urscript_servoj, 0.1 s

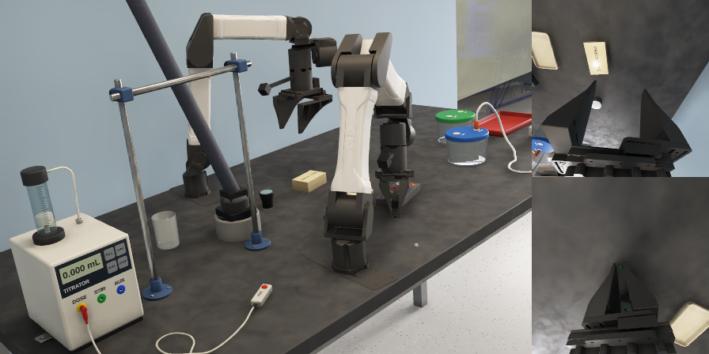R joints 29 23 107 67 94 -15, 278 -204 14, -22 -20 -95, -70 71 2, 14. L joints 26 8 89 84 89 28, 286 165 150, -3 1 -100, -3 100 1, 75. Camera -646 -1149 573, 51 80 -32, 82 -57 -11
servoj([0.5117, 0.4067, 1.8730, 1.1618, 1.6372, -0.2625]) # right
rq_move(208) # right
servoj([0.4556, 0.1450, 1.5620, 1.4677, 1.5608, 0.4835]) # left
rq_move(0) # left

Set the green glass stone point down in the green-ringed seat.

servoj([0.5117, 0.4067, 1.8730, 1.1618, 1.6391, -0.2618]) # right
